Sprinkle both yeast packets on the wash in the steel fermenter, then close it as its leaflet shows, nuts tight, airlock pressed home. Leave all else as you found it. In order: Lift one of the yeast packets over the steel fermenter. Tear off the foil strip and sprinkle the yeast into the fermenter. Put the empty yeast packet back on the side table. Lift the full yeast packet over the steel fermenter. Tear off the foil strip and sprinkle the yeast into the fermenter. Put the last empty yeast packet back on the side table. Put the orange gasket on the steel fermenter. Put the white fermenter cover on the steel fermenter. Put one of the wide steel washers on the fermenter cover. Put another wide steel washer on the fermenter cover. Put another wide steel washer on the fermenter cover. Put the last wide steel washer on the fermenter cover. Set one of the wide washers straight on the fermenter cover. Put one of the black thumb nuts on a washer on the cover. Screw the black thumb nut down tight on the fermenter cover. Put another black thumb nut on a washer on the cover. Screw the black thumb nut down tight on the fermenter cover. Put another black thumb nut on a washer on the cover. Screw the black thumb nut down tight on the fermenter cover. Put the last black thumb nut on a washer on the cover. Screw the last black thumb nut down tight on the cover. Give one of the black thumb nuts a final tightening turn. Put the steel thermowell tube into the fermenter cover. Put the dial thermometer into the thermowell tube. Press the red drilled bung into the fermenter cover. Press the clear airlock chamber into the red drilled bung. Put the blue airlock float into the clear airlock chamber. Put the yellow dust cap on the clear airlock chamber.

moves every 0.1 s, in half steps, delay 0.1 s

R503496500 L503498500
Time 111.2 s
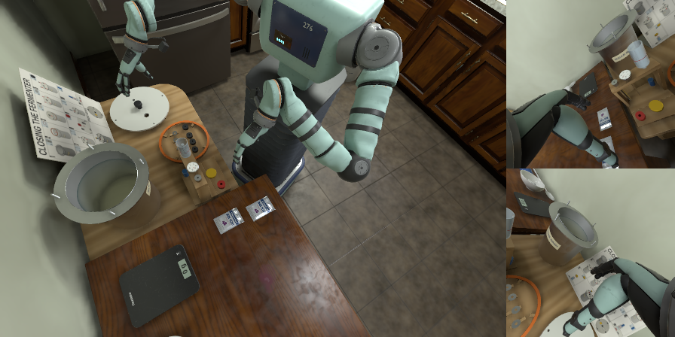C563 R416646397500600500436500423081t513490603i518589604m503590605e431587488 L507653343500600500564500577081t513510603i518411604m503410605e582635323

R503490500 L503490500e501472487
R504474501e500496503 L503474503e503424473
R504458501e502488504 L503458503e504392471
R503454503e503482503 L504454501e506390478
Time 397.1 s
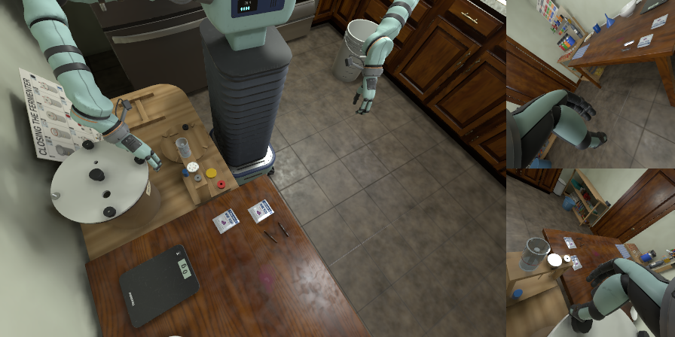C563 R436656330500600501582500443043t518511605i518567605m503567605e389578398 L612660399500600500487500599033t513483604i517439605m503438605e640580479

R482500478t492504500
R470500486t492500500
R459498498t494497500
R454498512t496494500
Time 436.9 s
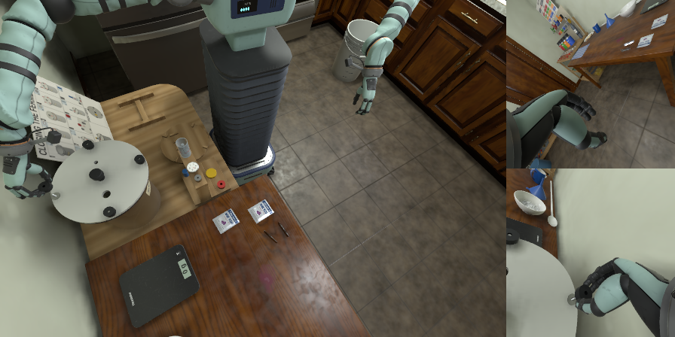C563 R375646303501600501472501404020t512520604i518554605m504552605e390585397 L612660399500600500487500599033t513483604i517439605m503438605e640580479

R500498503t501512497i500493498m500496499
Rt501510498i500494498m500497499
hold
hold
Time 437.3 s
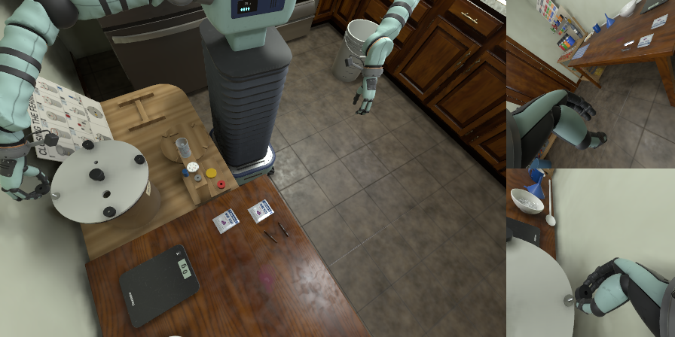C563 R375646303501600500472501404020t512520604i518554605m503553605e390586397 L612660399500600500487500599033t513483604i517439605m503438605e640580479

hold
hold
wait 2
R500494506
hold
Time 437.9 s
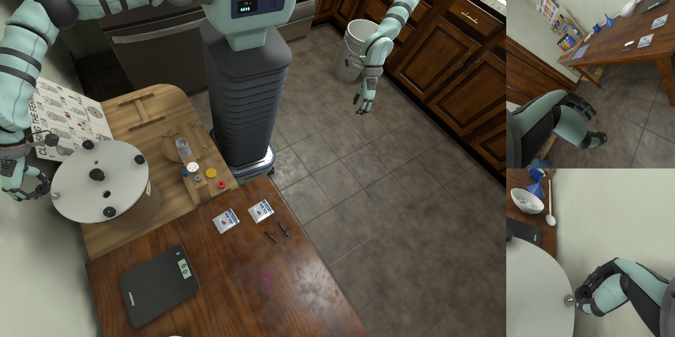C563 R375646303501600500472500404021t512520605i518554605m503553605e390586397 L612660399500600500487500599033t513483604i517439605m503438605e640580479

R502494504
hold
hold
R500508500
R497518497
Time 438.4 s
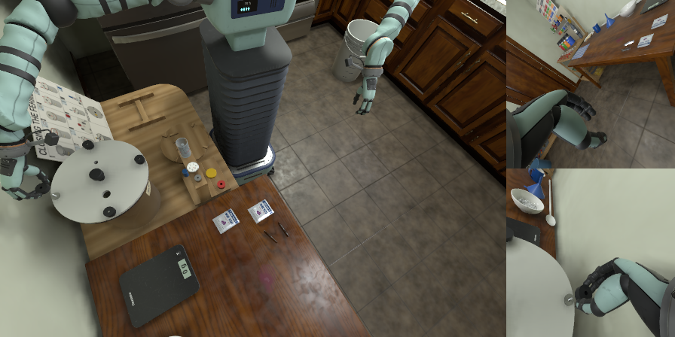C563 R375646303501600500471500404021t512520605i518554605m503553605e389585397 L612660399500600500487500599033t513483604i517439605m503438605e640580479

R497522497
R499518501
R500514503e504502496
R500510503e504500496
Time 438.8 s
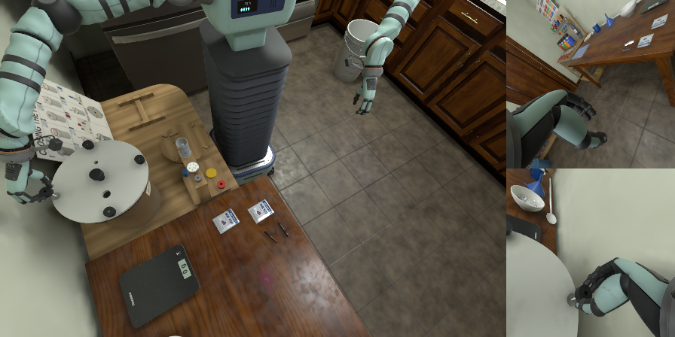C563 R374651303501600500472501404021t512520605i518554605m503553605e391589395 L612660399500600500487500599033t513483604i517439605m503438605e640579479

R500506503e503504497
R502506504e501506499
Re500504497
hold
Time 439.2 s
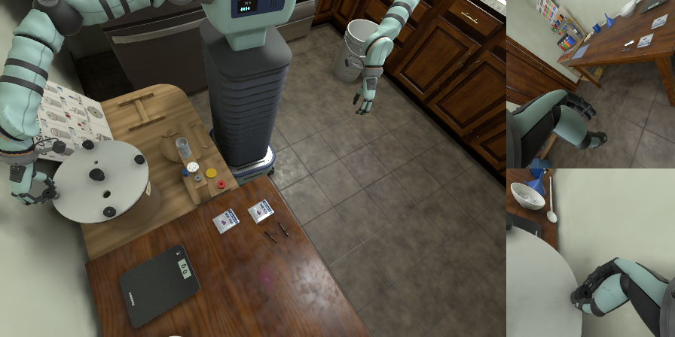C563 R374653303501600500472500404021t512520605i518554605m503553605e391589395 L612660399500600500487500599033t513483604i517439605m503438605e640579479

hold
hold
R500502503
R500506503
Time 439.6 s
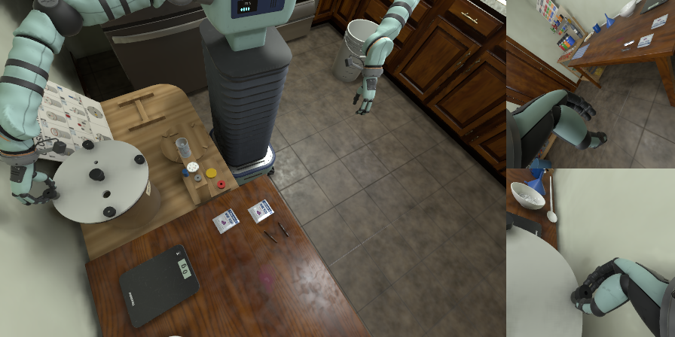C563 R374653303501600500472501404021t512520605i518554605m503553605e391590395 L612660399500600500487500599033t513483604i517439605m503438605e640580479

R501504501
hold
hold
Rt502508498i499496499
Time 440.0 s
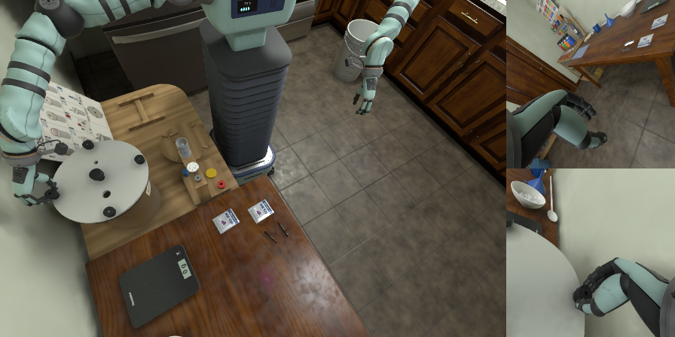C563 R374655303501600500472500404022t512519605i518554605m503553605e391590395 L612660399500600500487500599033t513483604i517439605m503438605e640580479

Rt501503500i500498500m500499500
Rt500499500i500501500m500501500
Rt500499500i500501500m500502500
Rt500498500i500502500m500502500
Rt500498500i500503500m500503500
Rt500495500i500506500m500507500
Rt501493500i500510500m500511500
Rt501496500m500510500
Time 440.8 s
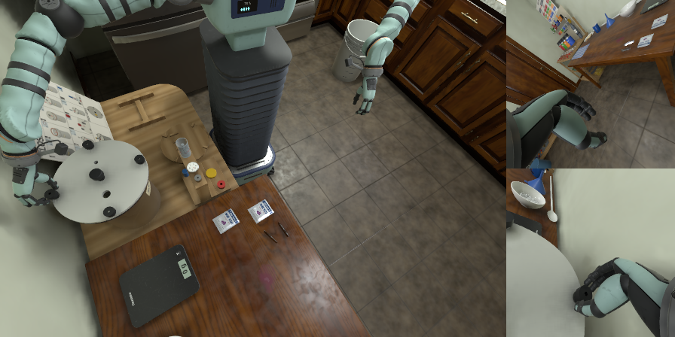C563 R374655302501600500472500404029t512516605i518558605m503557605e391590395 L612660399500600500487500599033t513483604i517439605m503438605e640580479

hold
hold
hold
hold
R497498495
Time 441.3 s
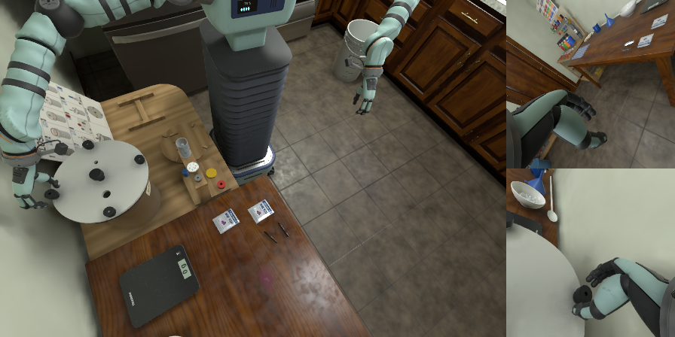C563 R374655302501600500472500404042t513512605i518566605m503567605e391590395 L612660399500600500487500599033t513483604i517439605m503438605e640580479

R498500485
R507498480
R516496479
R513496477t502504500
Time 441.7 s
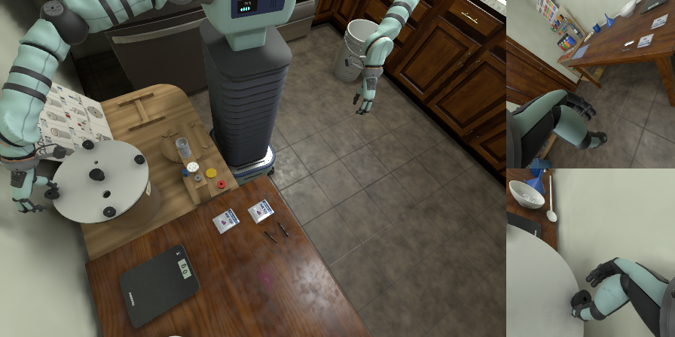C563 R374655300501600501472501404046t511508605i518566605m503567605e393593392 L612660399500600500487500599033t513483604i517439605m503438605e640580479

R503496473t502507500
R491498474t501510499
R478498480t499511499
R470498495t497510499
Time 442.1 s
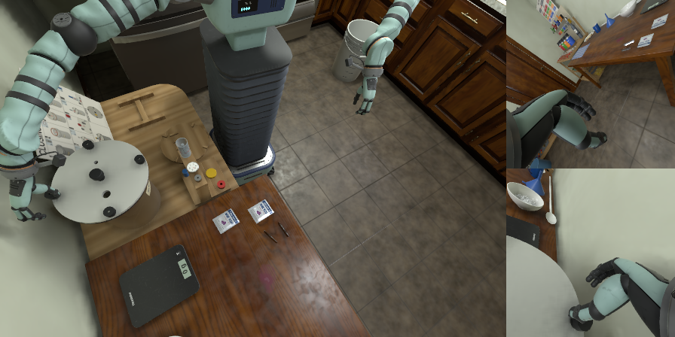C563 R376655294501600500471501404047t516507605i518566605m503567605e399597386 L612660399500600500487500599033t513483604i517439605m503438605e640580479

R468498509t495506499
R471498523t494502500
R482498532t494498500
R496496534t494494501
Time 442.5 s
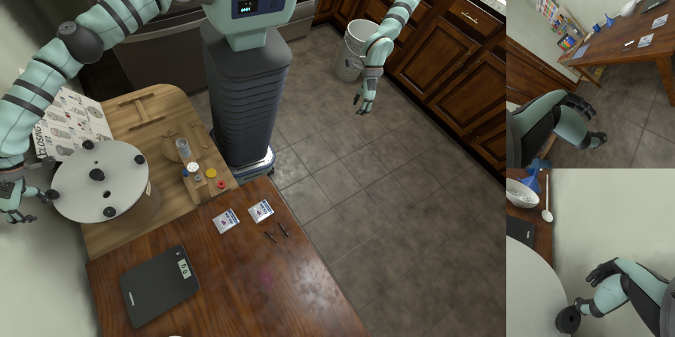C563 R370655294501600500471501404033t515521603i518566605m503567605e401598384 L612660399500600500487500599033t513483604i517439605m503438605e640579479

R512496532t496491501
R525498523t499489501
R533498511t502490501
R532496497t504491501
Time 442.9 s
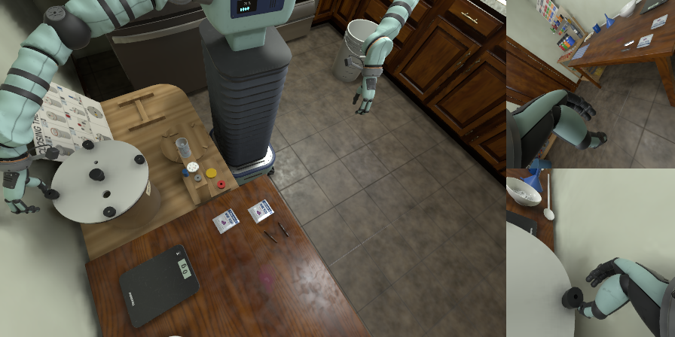C563 R371656300500600500471500404039t506515603i518566605m503567605e393594392 L612660399500600500487500599033t513483604i517439605m503438605e640580479

R527496484t507495501
R517496475t508499501
R504496471t508503501
R489496474t506507501
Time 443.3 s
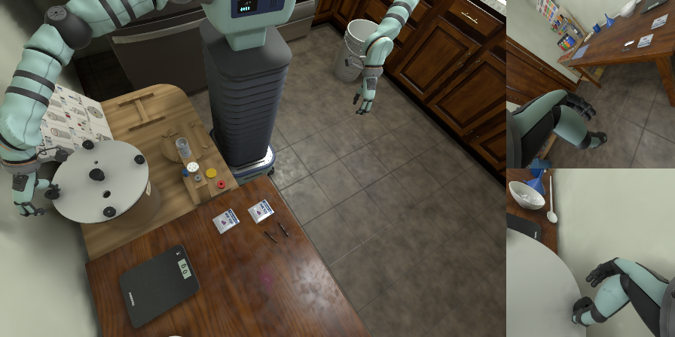C563 R376655296501600501472501404051t511503604i518566605m503567605e397597388 L612660399500600500487500599033t513483604i517439605m503438605e640580479

R478496480t503510500
R471498496t499511500
R468498509t496510500
R473498521t493506500
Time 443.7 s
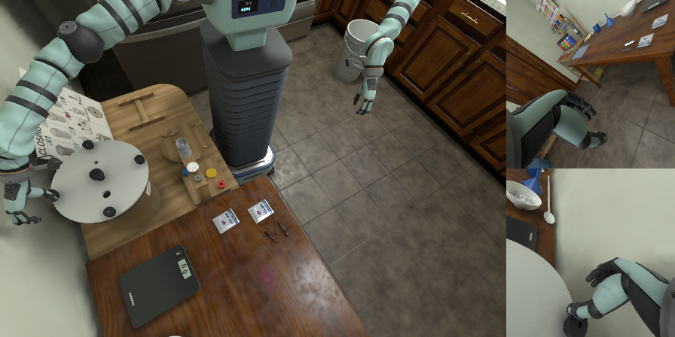C563 R372655293501600500471501404041t521513605i518566605m503567605e402599383 L612660399500600500487500599033t513483604i517439605m503438605e640580479

R480498531t491501500
R492498536t490496500
R509500535t490489501
R524500527t494485501
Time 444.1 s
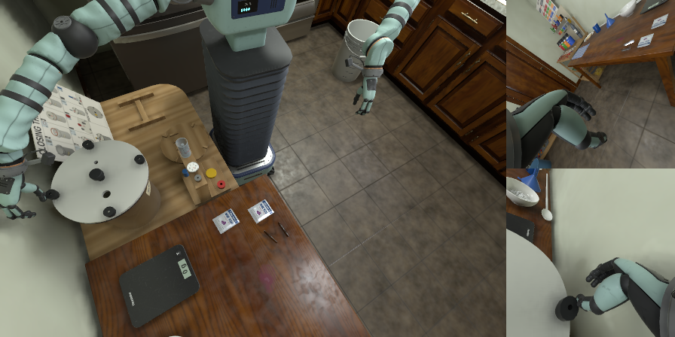C563 R369655298500600500471500404028t512525603i518566605m503567605e395596390 L612660399500600500487500599033t513483604i517439605m503438605e640579479

R533498514t498484501
R534496495500500500500t502487500
R529496483t506492500
R517496475t508497501
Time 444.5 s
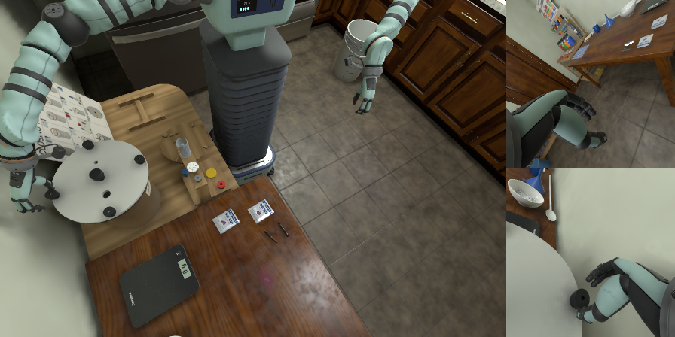C563 R374656300500600500471500404045t504509604i518566605m503567605e393595392 L612660399500600500487500599033t513483604i517439605m503438605e640580479

R504496471t509502501
R489496474t507506501
R476496481t504509500
R471498496t500511500
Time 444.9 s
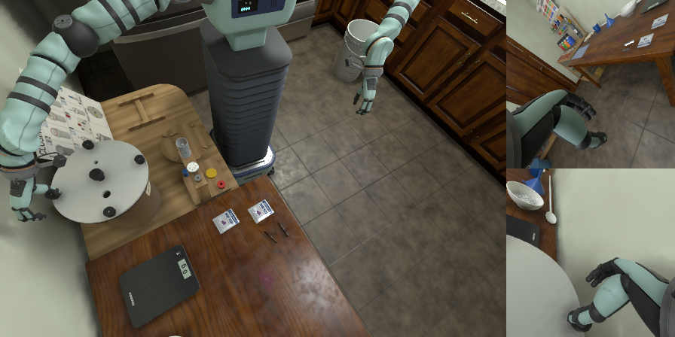C563 R375656294501600501471501404053t516501604i518566605m503567605e399598386 L612660399500600500487500599033t513483604i517439605m503438605e640580479

R468498509t495512500
R470498521t491510500
R476500532t488505500
R491500537t489498501
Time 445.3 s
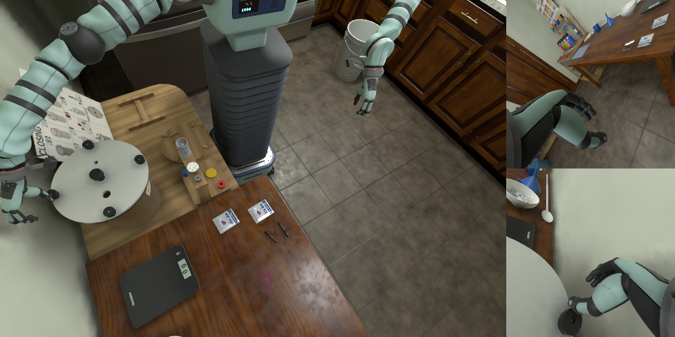C563 R371655294501600500471501404036t522518604i518566605m503567605e401599384 L613660399500600500487500599033t513483604i517439605m503438605e640579479

R506500535t489491501
R523500526t492486502
R535498512t497485501
R535496497t501487501
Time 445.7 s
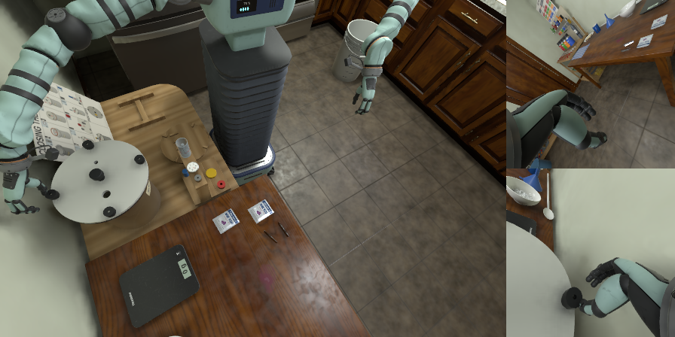C563 R370656300500600500471500404034t507520603i518566605m503567605e394596392 L611660399500600500487500599033t513483604i517439605m503438605e640579479

R529496483t505491501
R517496475t508496501
R504496471t509502501
R489496474t508507501
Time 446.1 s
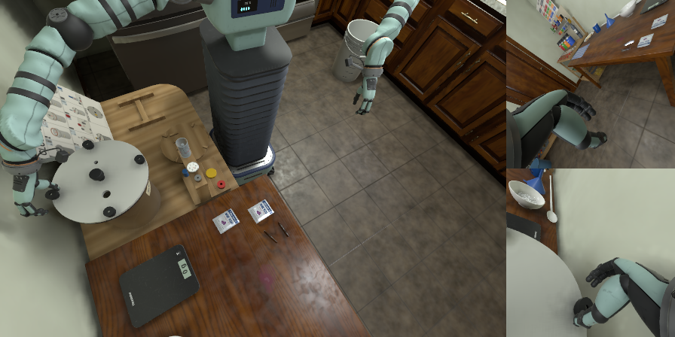C563 R376656297500600501471501404052t506502604i518566605m503567605e395597390 L612660399500600500487500599033t513483604i517439605m503438605e640580479

R476496481t505512501
R470498495t501514500
R468498509t496515500
R470500521t493512499
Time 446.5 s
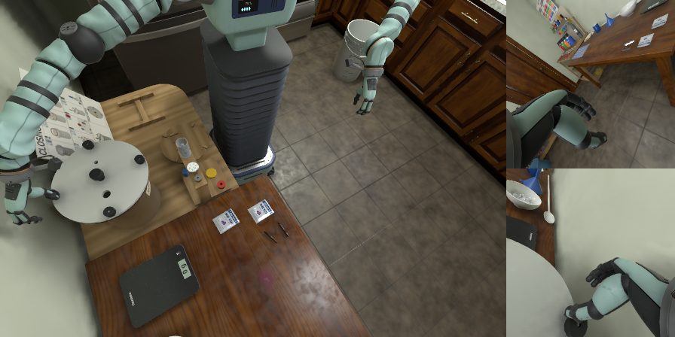C563 R373655293501600500471501404048t522505605i518566605m503567605e402600383 L613660399500600500487500599033t513483604i517439605m503438605e640580479

R475498531t489506499
R491498534t489499500
R507498534t489492501e465478536
R523500526t492487502e474478525
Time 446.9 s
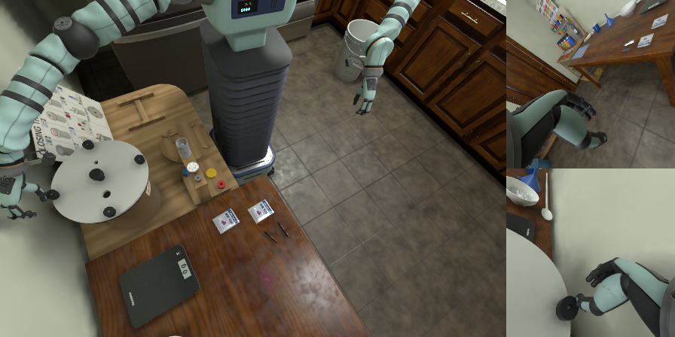C563 R369656297500600500471500404028t515526602i518566605m503567605e397598388 L612660399500600500487500599033t513483604i517439605m503438605e640579479

R532498518t497484502
R528496517t501485502
R519494520t506489501
R509494516t506495501
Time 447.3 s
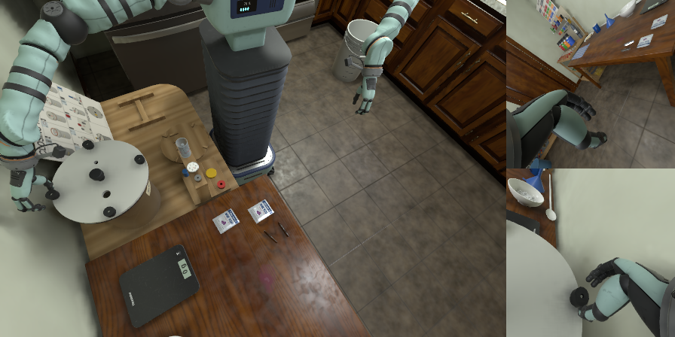C563 R373656301500600500471500404042t506512604i518566605m503567605e392593394 L612660399500600500487500599033t513483604i517439605m503438605e640580479

Rt505502500
hold
Rt502504500
hold
